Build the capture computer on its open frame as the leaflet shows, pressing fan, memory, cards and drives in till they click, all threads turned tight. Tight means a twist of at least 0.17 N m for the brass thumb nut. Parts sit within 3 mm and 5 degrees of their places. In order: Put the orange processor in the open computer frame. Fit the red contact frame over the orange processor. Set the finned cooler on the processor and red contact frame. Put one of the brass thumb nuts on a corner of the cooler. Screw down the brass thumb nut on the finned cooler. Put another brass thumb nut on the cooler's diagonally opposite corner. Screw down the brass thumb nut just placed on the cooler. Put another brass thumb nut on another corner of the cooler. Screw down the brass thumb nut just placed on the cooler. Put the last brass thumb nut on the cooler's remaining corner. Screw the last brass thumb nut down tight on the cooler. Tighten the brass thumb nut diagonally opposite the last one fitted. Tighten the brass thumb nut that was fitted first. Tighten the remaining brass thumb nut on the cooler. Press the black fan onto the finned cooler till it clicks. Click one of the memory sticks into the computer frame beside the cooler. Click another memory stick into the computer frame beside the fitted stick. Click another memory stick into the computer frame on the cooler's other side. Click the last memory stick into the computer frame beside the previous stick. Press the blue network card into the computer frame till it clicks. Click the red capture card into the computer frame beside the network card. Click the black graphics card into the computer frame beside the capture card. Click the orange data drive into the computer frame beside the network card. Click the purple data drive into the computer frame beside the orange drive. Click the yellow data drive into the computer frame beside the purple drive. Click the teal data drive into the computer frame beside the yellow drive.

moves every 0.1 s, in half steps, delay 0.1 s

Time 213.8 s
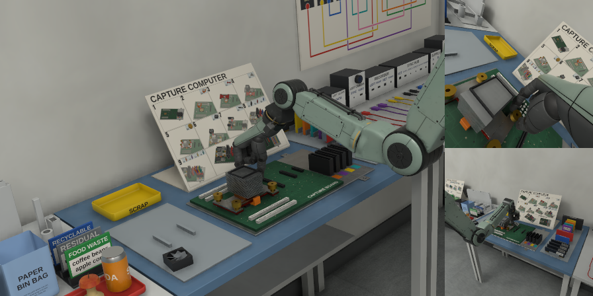C521 R501657609500600499417501557000t506543649i534568650m509554584r486549575e585618535

Rt510506498i494493496
Rt511507497i494492496
Rt511508497i494492496
Rt511509497i494491496
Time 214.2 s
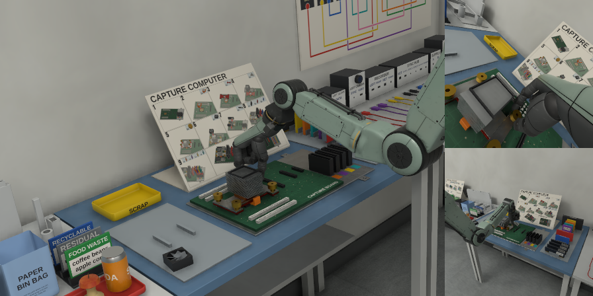C521 R501657609500600499417501556004t511540649i530571650m509554584r486549575e585618535

Rt510510497i495490497
Rt509511497
Rt503499500i498500500
Rt501496500i499503500
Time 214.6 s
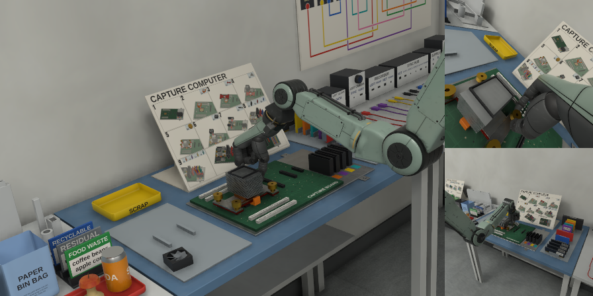C521 R501657609500600499418501557008t519537649i522574650m509554584r486549575e585618535

Rt500495500i500504500
Rt496497499i504502499
Rt490501500i510499500
Rt485506500i514495500
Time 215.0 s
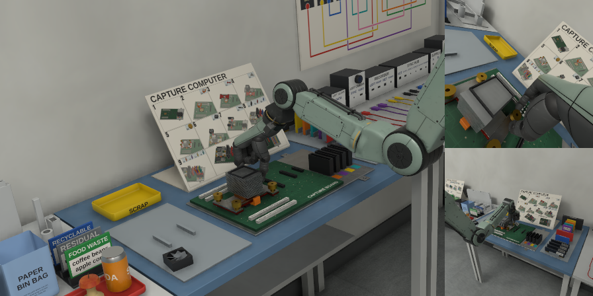C521 R501657609500600499418501557015t519532649i522577650m509554584r486549575e585618535

Rt486508500i512493500
Rt494509499i506492499
Rt503510499i499491498
Rt509511499i494489497
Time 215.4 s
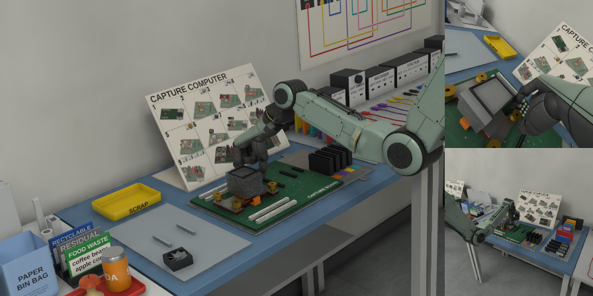C521 R501657609500600499418501557004t503540649i537571650m509554584r486549575e585618535

Rt510507500i494491498
Rt509506500i495492498
Rt509506499i495493497
Rt510506499i494493497
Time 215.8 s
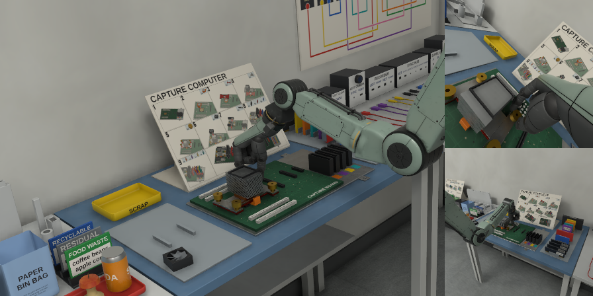C521 R501656609500600499418501557000t506543649i534568650m509554584r486549575e585618535

Rt512506498i494493496
Rt513507497i494492496
Rt513508497i494491496
Rt512510497i495490497
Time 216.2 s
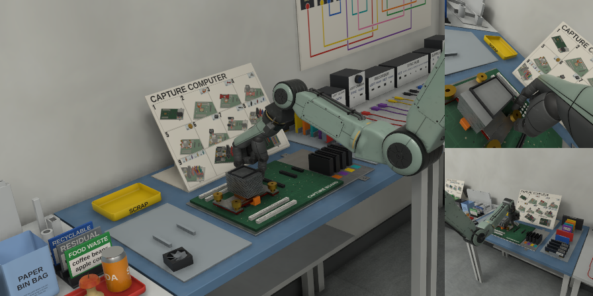C521 R501657609500600499417501556005t511539649i529572650m509554584r486549575e585618535

Rt510511497i496489497
Rt505500500i497500500
Rt502498499i498501499
Rt501496499i500503499
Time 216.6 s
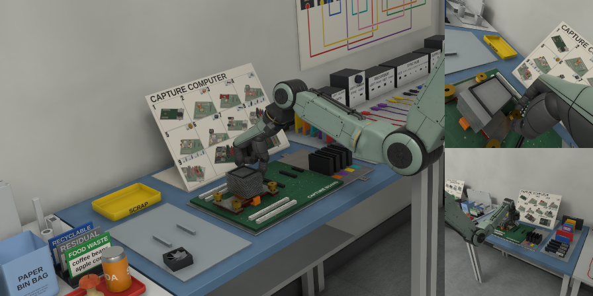C521 R501657609500600499418500557009t519536649i521575651m509554584r486549575e585618535

Rt498497500i502502500
Rt492499500i507500500
R500500500t486504500i512496500
Rt486508500i514493500
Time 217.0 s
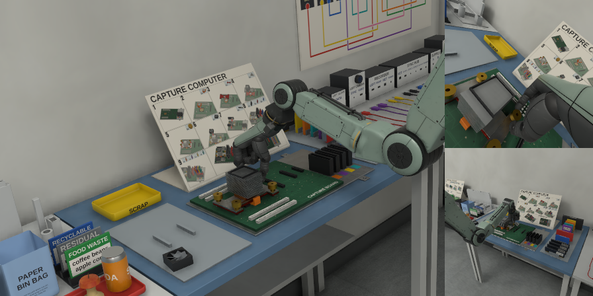C521 R501657609500600499418501557015t517532648i524578650m509554584r486549575e585618535

Rt491508500i509492500
Rt500509500i502491499
Rt506511499i495489497
Rt509511499i493489497
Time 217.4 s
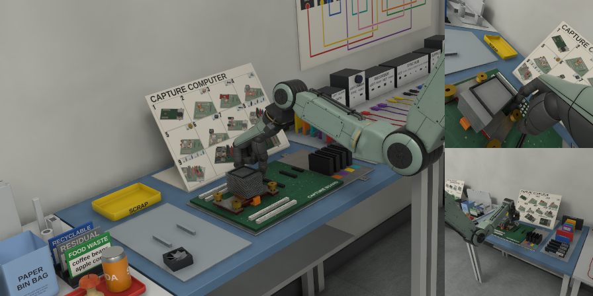C521 R501657609500600499418501557001t504541649i537569650m509554584r486549575e585618535

Rt510506500i495492498
Ri495493497
Rt510506499i495493497
Rt510507498i494493496
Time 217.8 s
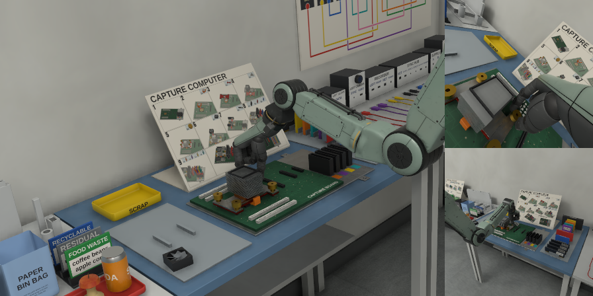C521 R501657609500600499417501557000t507542649i534568651m509554584r486549575e585618535

Rt511507497i494492496
Rt511508497i494491496
Rt511509497i494491497
Rt510510497
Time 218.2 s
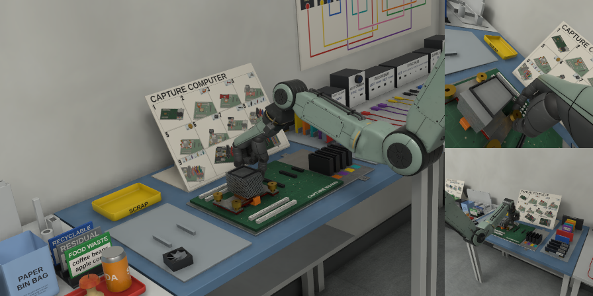C521 R501657609500600499417501557006t513538649i528572650m509554584r486549575e585618535

Ri497489497
Rt503498499i498501499
Rt501495499i499504499
Rt500495500
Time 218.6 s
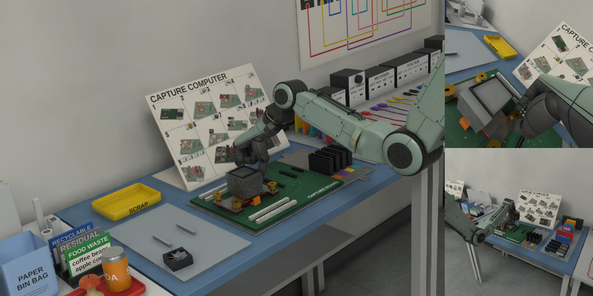C521 R501657609500600499418500557009t520536649i521574650m509554584r486549575e585618535

Rt494498500i505502500
Rt488502500i511498500
Rt485507500i515494500
Rt488508500i512493500
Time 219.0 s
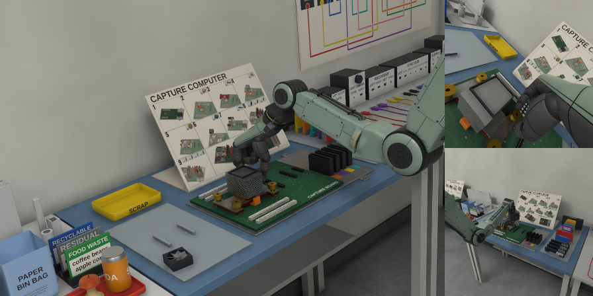C521 R501657609500600499418501557014t514533648i527577650m509554584r486549575e585618535

Rt496509500i504492500
Rt504510499i497490498
Rt509511499i493488497
Rt510506500i494492498
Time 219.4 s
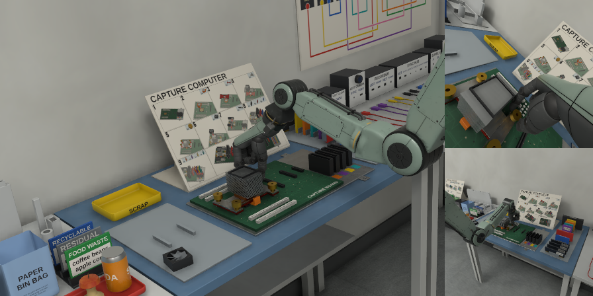C521 R501657609500600499418501557000t505543649i537568650m509554584r486549575e585618535

hold
Rt510506499i495493497
Rt511506498i495493496
Rt511506498i494492496
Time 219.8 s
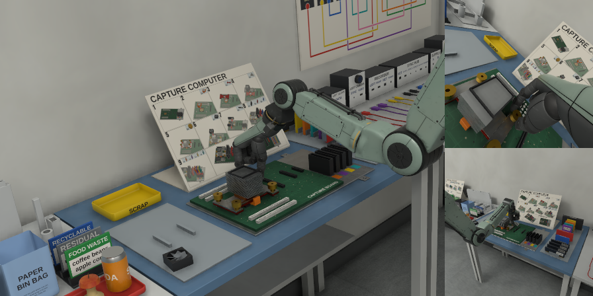C521 R501657609500600499417501557000t507542649i533569651m509554584r486549575e585618535

Rt512507497i494492496
Rt512509497i494491496
Rt512510497i495490496
Ri496489497
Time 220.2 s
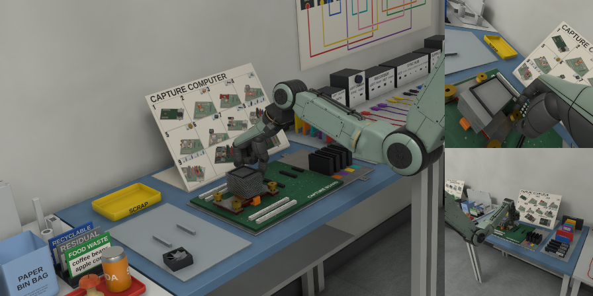C521 R501657609500600499417501556007t513538649i527573650m509554584r486549575e585618535

Rt505500500i497500500
Rt502497500i498502500
Rt501496499i500504499
Rt498497499i503502499
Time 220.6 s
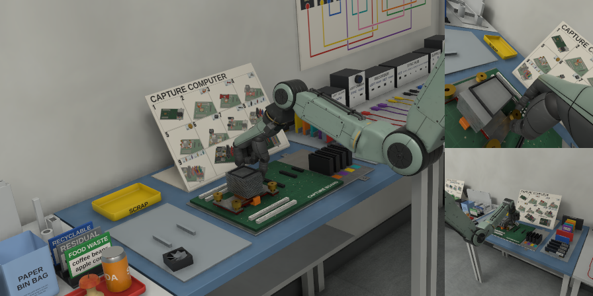C521 R501657609500600499418501557011t519535649i521576651m509554584r486549575e585618535

Rt491500500i509500500
Rt486505500i513495500
Rt486508500i513492500
Rt492509500i507492500
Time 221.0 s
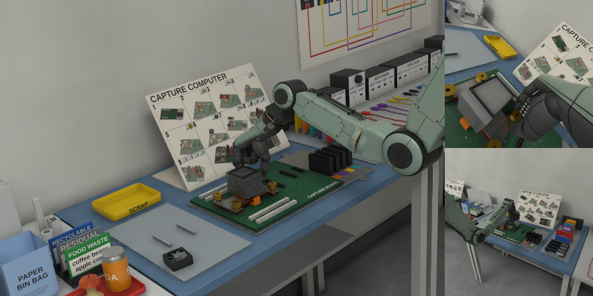C521 R501657609500600499418501557013t511534649i530577650m509554584r486549575e585618535

Rt501509500i500491499
Rt508511499i495489497
Rt510510499i494489497
Rt510506499i495492497
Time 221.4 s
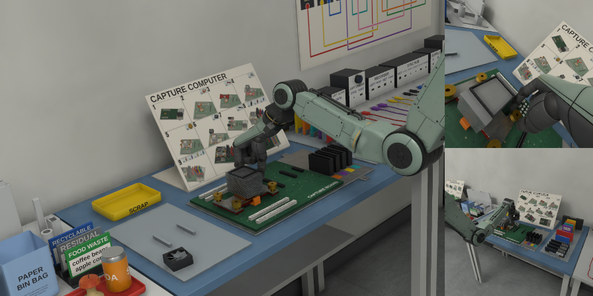C521 R501657609500600499418501557000t505543649i536568650m509554584r486549575e585618535

Rt510506499i494492497
Rt511506499i494492497
Rt511507498i493492496
Rt512508498i493492496
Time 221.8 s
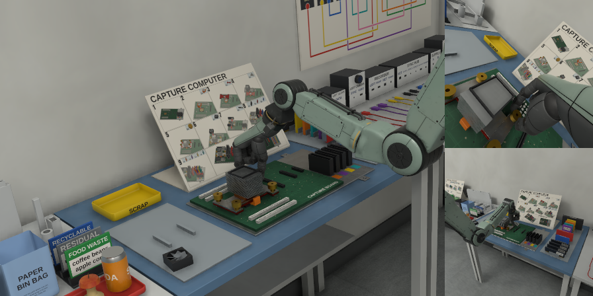C521 R501657609500600499417501557002t507541649i533570651m509554584r486549575e585618535

Rt512509497i494491496
Rt511510496i495490496
Ri496489496
Rt507511497
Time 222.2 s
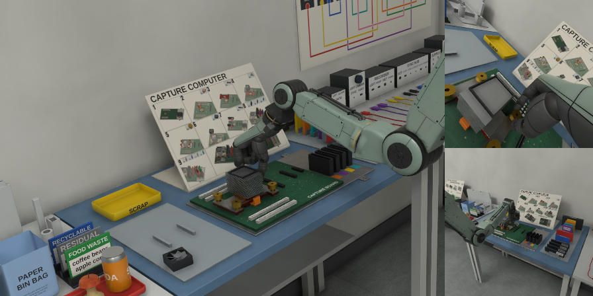C521 R501657609500600499418501557007t517537649i525574650m509554584r486549575e585618535

Rt501498500i498501500
Rt500495500i500504500
Rt499495500i502504500
Rt494498500i507502500
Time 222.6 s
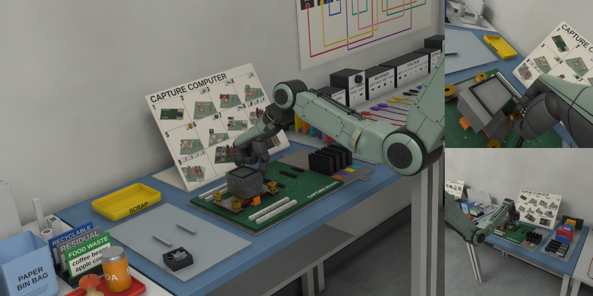C521 R501657609500600499418501557011t520535649i521576650m509554584r486549575e585618535

Rt487503500i512497500
Rt485507500i514493500
Rt489509500i510492500
Rt497509499i502492499
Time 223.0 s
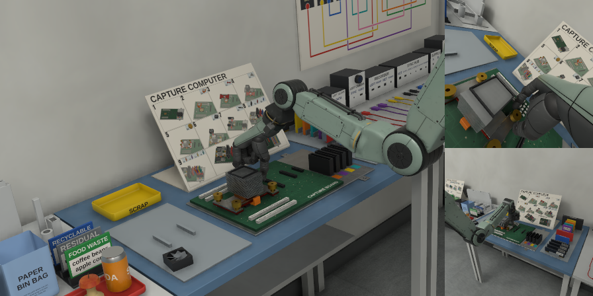C521 R501657609500600499418501557010t508535649i534575650m509554584r486549575e585618535

Rt506511499i496490498
Rt509511499i493489497
Rt510506500i495492498
Ri495493497
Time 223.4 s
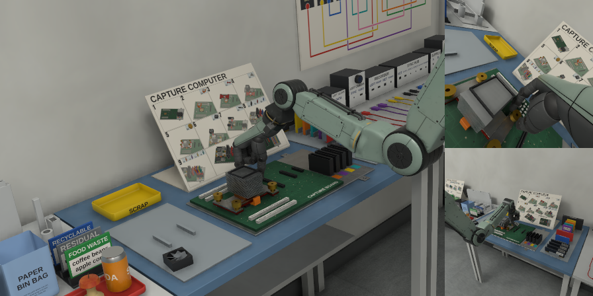C521 R501657609500600499418501557000t506544648i535567650m509554584r486549575e585618535

Rt510505499
Rt511506498i495493496
Rt511506497i494492496
Rt512507497i493492496
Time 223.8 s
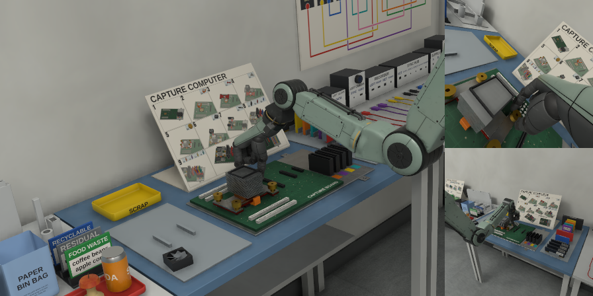C521 R501657609500600499417501557001t509541649i532570650m509554584r486549575e585618535

Rt512508497i494491496
Rt511510497i495490496
Ri497489497
Rt504499500i497501500
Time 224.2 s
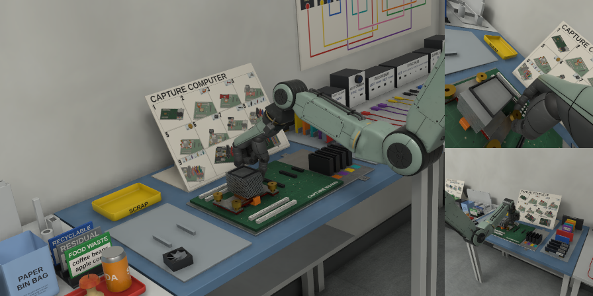C521 R501657609500600499417501557008t516537648i524574650m509554584r486549575e585618535

Rt502496500i499503500
Rt501496500i500504500
Rt496497500i504502500
Rt490501500i510499500
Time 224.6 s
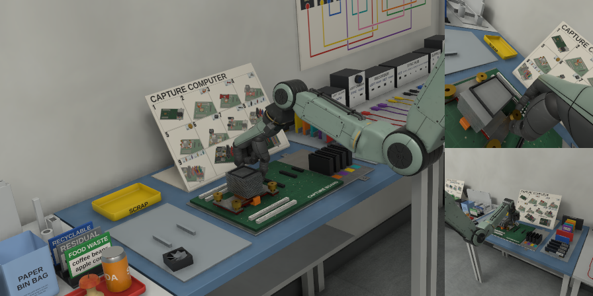C521 R501657609500600499418501557013t520533649i521577650m509554584r486549575e585618535

Rt485506500i514494500
Rt487509500i513492500
Rt494509499i506492499
Rt503510499i498491498
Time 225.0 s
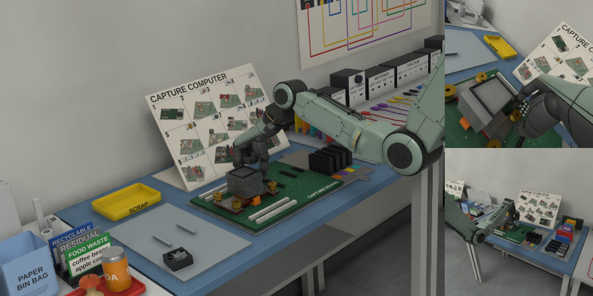C521 R501657609500600499418501557007t505537649i536573651m509554584r486549575e585618535

Rt508511499i493489497
Rt510507500
Rt510506500i495492498
Rt510506499i495492497
